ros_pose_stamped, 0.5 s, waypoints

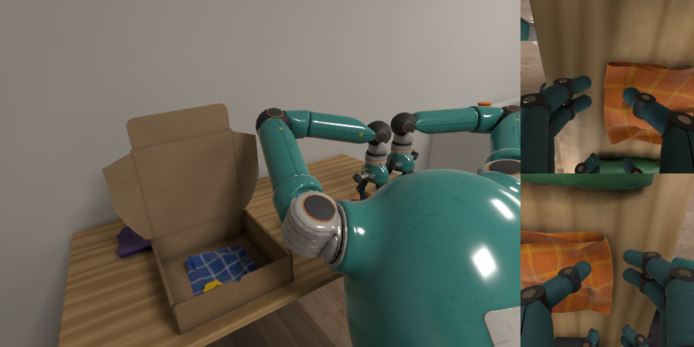R 393 -182 877, 0 0 -100, -94 -35 0, 34, tips 0 -26 145, 12 25 146, -12 25 146. L 351 -67 876, 0 0 -100, 97 25 0, 34, tips 0 26 146, 12 -25 147, -12 -25 146. Base. Camera -374 412 1362, 91 -17 -39, -22 -97 -9
right_pose: {position: {x: 0.3934, y: -0.1819, z: 0.8770}, orientation: {x: 0.823, y: -0.568, z: -0.001, w: 0.002}}
right_gripper: {position: 0.0338}
right_thumb: {thumb_x: 0.0000, thumb_y: -0.0262, thumb_z: 0.1451}
right_index: {index_x: 0.0115, index_y: 0.0249, index_z: 0.1464}
right_middle: {middle_x: -0.0115, middle_y: 0.0246, middle_z: 0.1464}
left_pose: {position: {x: 0.3514, y: -0.0669, z: 0.8758}, orientation: {x: -0.611, y: -0.791, z: -0.002, w: 0.001}}
left_gripper: {position: 0.0336}
left_thumb: {thumb_x: 0.0000, thumb_y: 0.0259, thumb_z: 0.1456}
left_index: {index_x: 0.0115, index_y: -0.0249, index_z: 0.1466}
left_middle: {middle_x: -0.0115, middle_y: -0.0247, middle_z: 0.1464}
base: {forward: 0.0000, left: 0.0000, turn_left: 0.000}

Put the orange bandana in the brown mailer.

right_pose: {position: {x: 0.3927, y: -0.1796, z: 0.8194}, orientation: {x: 0.831, y: -0.556, z: 0.000, w: 0.000}}
right_gripper: {position: 0.0341}
right_thumb: {thumb_x: 0.0000, thumb_y: -0.0265, thumb_z: 0.1451}
right_index: {index_x: 0.0115, index_y: 0.0252, index_z: 0.1465}
right_middle: {middle_x: -0.0115, middle_y: 0.0249, middle_z: 0.1465}
left_pose: {position: {x: 0.3508, y: -0.0676, z: 0.8195}, orientation: {x: -0.611, y: -0.792, z: -0.001, w: 0.001}}
left_gripper: {position: 0.0339}
left_thumb: {thumb_x: 0.0000, thumb_y: 0.0264, thumb_z: 0.1458}
left_index: {index_x: 0.0115, index_y: -0.0256, index_z: 0.1466}
left_middle: {middle_x: -0.0115, middle_y: -0.0246, middle_z: 0.1464}
